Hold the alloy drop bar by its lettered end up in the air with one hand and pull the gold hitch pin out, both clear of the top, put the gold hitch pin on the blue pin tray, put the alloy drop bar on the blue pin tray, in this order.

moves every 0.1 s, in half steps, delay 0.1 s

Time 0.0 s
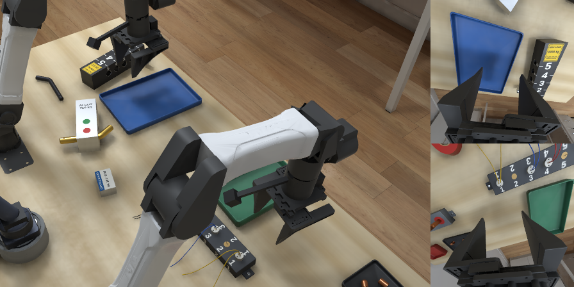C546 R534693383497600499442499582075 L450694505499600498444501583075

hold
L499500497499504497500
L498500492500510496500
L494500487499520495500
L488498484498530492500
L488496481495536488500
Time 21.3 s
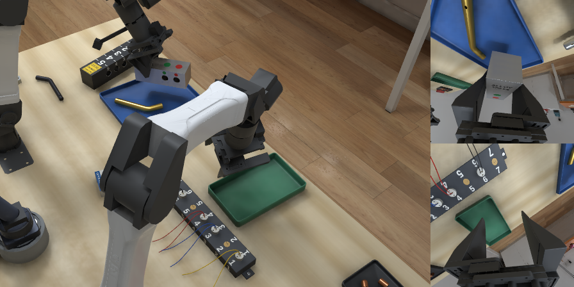C546 R508691424499593536455468583075 L467699510546588486531499595050

hold
L546446520511502469500
L542462519509504473500
L537480516
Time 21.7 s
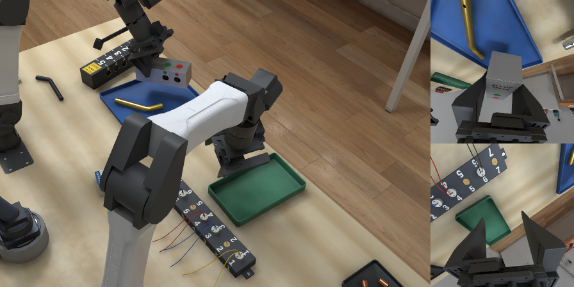C546 R508691424499593536455468583075 L467700510546587486531499595050

L533494514508504474500
L533502514508504474500
L537500516508504474500
L542496519508504474500
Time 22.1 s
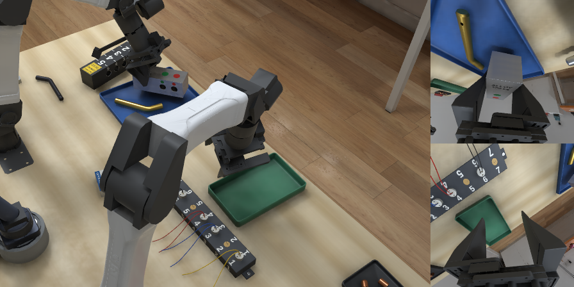C546 R508691424499593536455468583075 L464709510544588485531501595050

L542494519509504477500
L533496514507502483500
L521498512504502489500
L510508510503500495500
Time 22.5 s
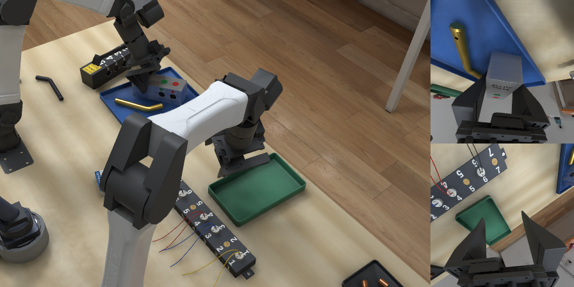C546 R508691424499593536455468583075 L463713510543589485531501595050

L504516505501500498500
L503516506
hold
L504516505
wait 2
L501516505
L501514505500500500510
L501508505
L503498506501500498524
L501486505
L501474505
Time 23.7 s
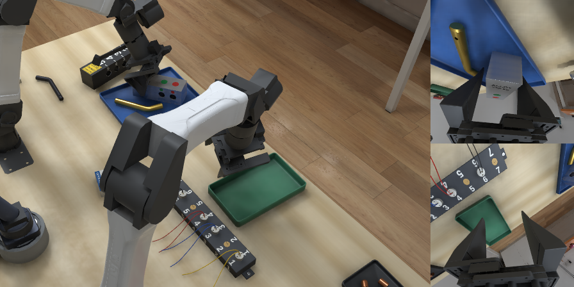C546 R508691424499593536455468583075 L463713510543589485531501595074

L504458505502500497500
L509440508504500493500
L506422510
L500408512
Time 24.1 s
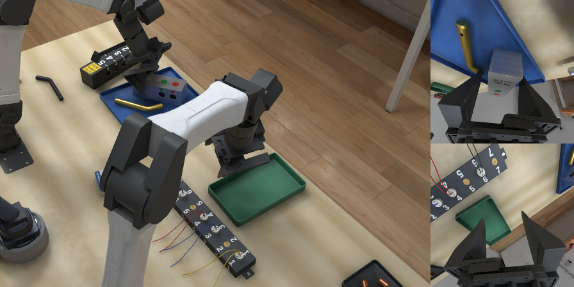C546 R508691424499593536455468583075 L463708510543589485531502595074

L492402509
L486404508501502494500
L484420504
L485436503
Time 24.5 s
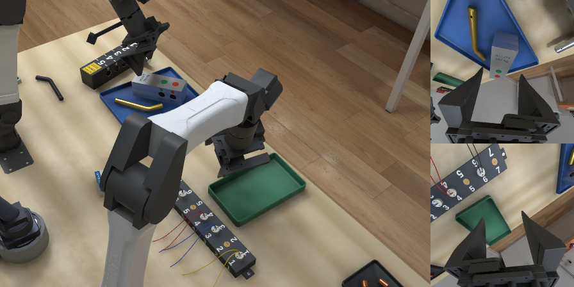C546 R508691424499593536455468583075 L462693511544588485531501595074

L493458500
L497472501
hold
hold
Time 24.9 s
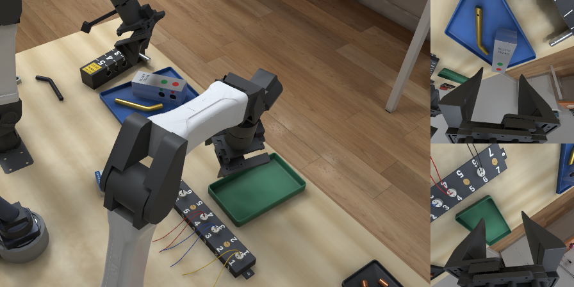C546 R508691424499593536455468583075 L460688511544588485531501595074

hold
hold
hold
hold
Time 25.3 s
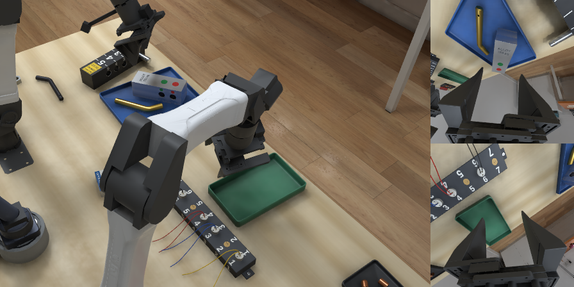C546 R508691424499593536455468583075 L460688511544588485531501595074

hold
hold
hold
hold
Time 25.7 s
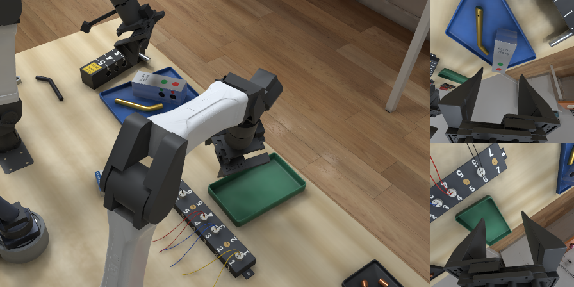C546 R508691424499593536455468583075 L460688511544588485531501595074

done
